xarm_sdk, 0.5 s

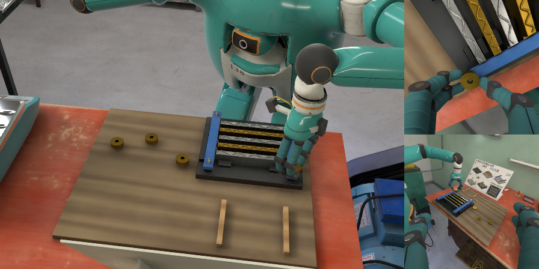R 247 -266 317, 63 71 -32, 78 -58 23, 126, tips 0 -75 146, 12 74 147, -12 74 147. L 489 194 63, 0 0 -100, -95 32 0, 24, tips 0 20 145, 12 -23 146, -12 -18 145. Base. Camera 1238 272 725, -73 -27 -63, -38 93 3
right.set_servo_cartesian([247.3, -265.9, 317.2, 144.3, -66.5, 86.5])
right.set_gripper_position(850)
right.move_thumb(0.0, -74.9, 145.6)
right.move_index(11.5, 73.6, 146.7)
right.move_middle(-11.5, 73.6, 146.7)
left.set_servo_cartesian([489.1, 194.4, 63.2, 179.8, -0.1, -108.8])
left.set_gripper_position(160)
left.move_thumb(0.0, 20.3, 144.9)
left.move_index(11.5, -22.6, 146.2)
left.move_middle(-11.5, -18.4, 145.4)
base.move(0.0, 0.0, 0.0)

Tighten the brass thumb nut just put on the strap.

left.set_servo_cartesian([489.9, 185.3, 88.8, 179.8, -0.1, -103.5])
left.set_gripper_position(256)
left.move_thumb(0.0, 28.3, 144.9)
left.move_index(11.5, -26.6, 146.2)
left.move_middle(-11.5, -27.4, 145.7)
base.move(-0.1, 0.0, 0.0)
